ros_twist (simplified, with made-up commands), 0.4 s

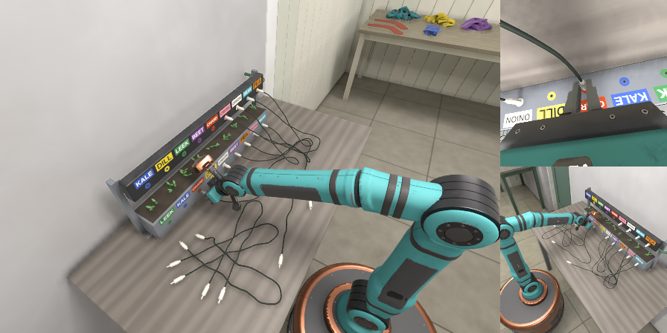R 702 228 50, 64 20 -74, -30 96 0, 12. Camera 128 497 833, 53 -45 -72, -66 -75 -2

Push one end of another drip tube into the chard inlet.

twist: {linear: {x: 0.007, y: 0.003, z: 0.000}, angular: {x: 0.00, y: 0.00, z: 0.00}}
gripper: {position: 0.000}
